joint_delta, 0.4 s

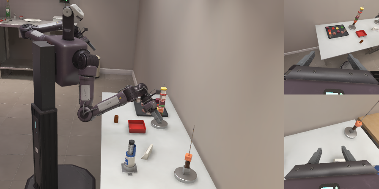R joints -13 16 54 123 -45 -83 -130, 335 -608 189, 27 -64 -72, -78 -58 22, 66. L joints 72 115 -53 130 -51 38 -99, 397 309 374, 47 -57 -67, -78 -63 0, 110. Torso joints 755. Base. Camera -775 -1714 950, 61 70 -37, 78 -62 10

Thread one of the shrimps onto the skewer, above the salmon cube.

R528474364567492398528500 L500501499500501500500500 B500500500
